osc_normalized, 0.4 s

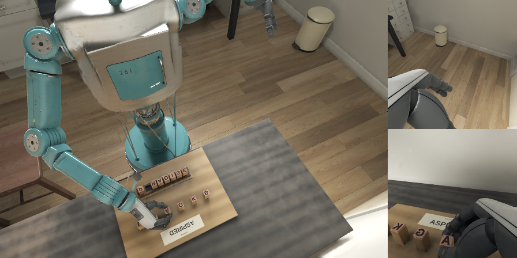R 599 -86 851, -1 66 -75, 100 -3 -3, 15, tips 15 30 124, 24 59 126, 6 61 125. L 276 447 1194, 64 17 -75, 64 -66 40, 96, tips 15 12 123, 21 -106 124, 4 -106 125. Base. Camera 780 -60 1675, -47 21 -86, 41 91 0

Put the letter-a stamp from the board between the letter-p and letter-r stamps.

[-0.004, -0.004, 0.178, 0.000, 0.000, 0.000, 0.99, 0.000, 0.000, 0.000, 0.000, -0.011, -0.001, 0.000, 0.000, 0.000, 0.000, 0.000, 0.000, 0.000, 0.000, 0.000, -1.00, 0.000, 0.000, 0.000, 0.000, 0.000, 0.000, 0.000, 0.000, 0.000, 0.000, 0.000, 0.000]
